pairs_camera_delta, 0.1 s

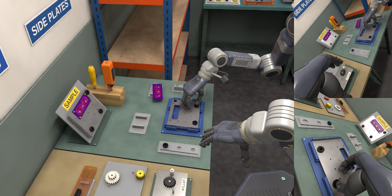R 211 28 1252, 6 77 64, -92 28 -26, 26, tips 14 26 123, 24 67 125, 6 68 125, -10 40 66, -21 39 59. L 224 149 766, 5 77 63, 67 44 -59, 96, tips 15 12 123, 21 -106 124, 4 -106 125, -13 -107 122, -28 -104 102. Base. Camera 864, -6 -77 -63

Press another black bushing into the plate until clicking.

R: position x=+0 y=+16 z=+12 rotation rx=-0.4 ry=-0.2 rz=+0.1 grip=+3 thumb thumb_x=+2 thumb_y=-2 thumb_z=+2 index index_x=+0 index_y=+3 index_z=+0 middle middle_x=+0 middle_y=+3 middle_z=+0 ring ring_x=+0 ring_y=+0 ring_z=+0 little little_x=+0 little_y=+0 little_z=+0 | L: position x=-2 y=+0 z=+1 rotation rx=-0.1 ry=+0.1 rz=-0.2 | base forward=+0 left=+0 turn_left=+0.0
